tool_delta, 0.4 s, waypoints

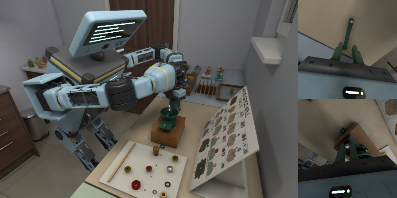R 116 457 733, 0 100 0, 59 0 -81, 14. L 184 519 975, 0 100 0, -100 0 7, 30. Base. Camera 577, -1 48 88, 100 3 0

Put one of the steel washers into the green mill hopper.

R500499506500499499515 L500500499 B500500500
